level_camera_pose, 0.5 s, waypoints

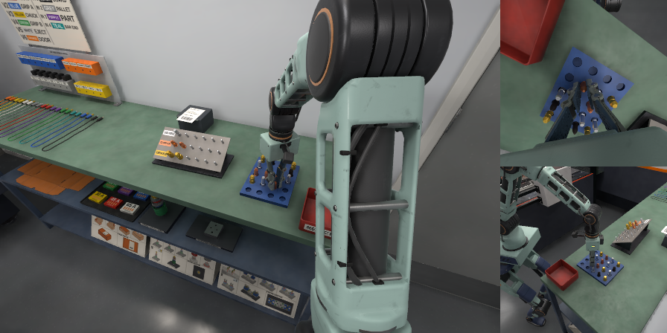R 80 526 519, -1 100 -1, -91 -1 -42, 14. Base. Camera 562, 0 66 75, 100 0 0
R520632380499600499409499458014 B500500500

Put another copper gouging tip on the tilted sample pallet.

R520625380499600499409499458000
